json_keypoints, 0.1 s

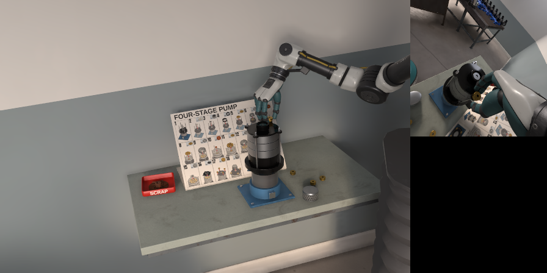R 494 -434 280, 0 -1 -100, 59 81 -1, 27, tips 15 26 125, 24 68 125, 7 68 125, -10 40 66, -21 39 59. Base. Camera 247 947 880, 31 -85 -43, -95 -30 -9
{"arm": {"points": [494.4, -432.8, 399.9, 480.0, -452.6, 280.1, 508.1, -414.4, 279.8], "thumb": [15.0, 25.6, 124.6], "index": [23.6, 67.9, 125.5], "middle": [6.6, 68.1, 125.3], "ring": [-9.7, 40.0, 66.0], "little": [-21.4, 38.8, 59.3]}, "base": [0.0, 0.0, 0.000]}

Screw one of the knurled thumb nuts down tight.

{"arm": {"points": [496.1, -432.0, 400.1, 488.1, -454.8, 280.2, 502.9, -409.7, 280.1], "thumb": [15.2, 25.6, 124.6], "index": [23.5, 68.0, 125.5], "middle": [6.6, 68.2, 125.2], "ring": [-9.7, 40.0, 65.9], "little": [-20.9, 38.9, 58.5]}, "base": [-0.1, -0.1, 0.000]}
